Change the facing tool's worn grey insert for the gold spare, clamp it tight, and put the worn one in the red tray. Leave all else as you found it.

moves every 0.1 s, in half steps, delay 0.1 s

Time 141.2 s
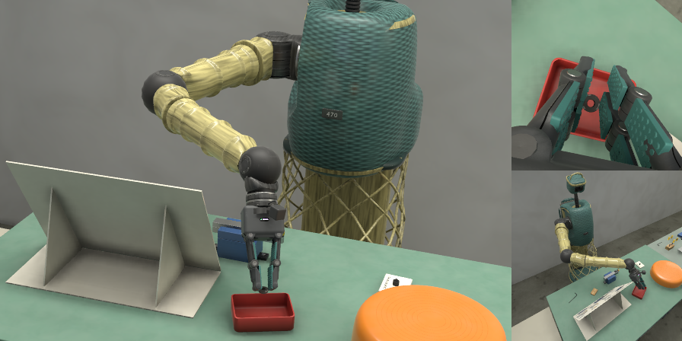C522 R512693590508580440401500487018e448644729

hold
hold
R497522503
R494544506
R495554504
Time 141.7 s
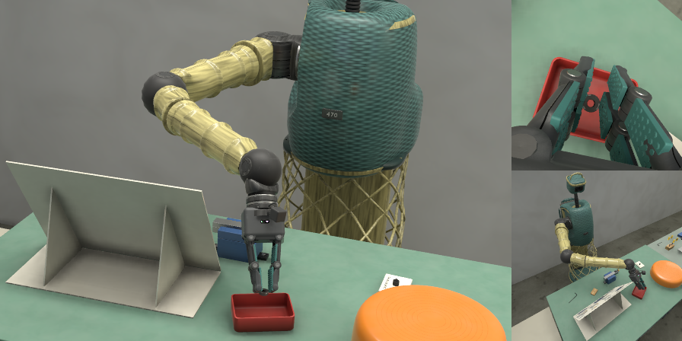C522 R512696590508580440401500487018e447646729

R498548501
R501538502
R501524502
R500510500
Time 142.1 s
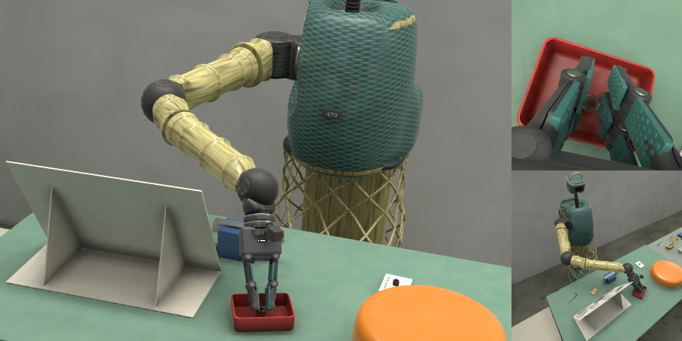C522 R511706591508580440401500487018e447650729

R500502500500500500513
hold
hold
hold
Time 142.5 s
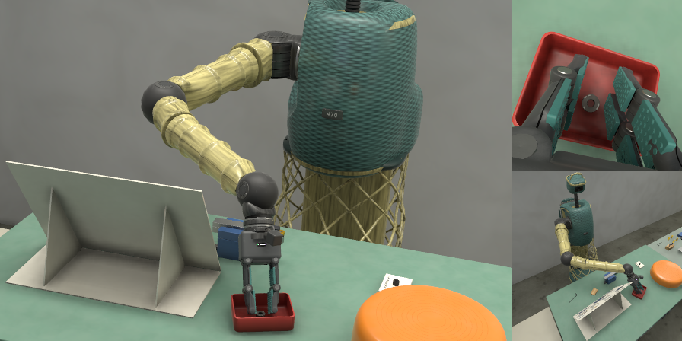C522 R511707591508580440401500487031e447650729

hold
hold
R500476500
R501452502
R501428504
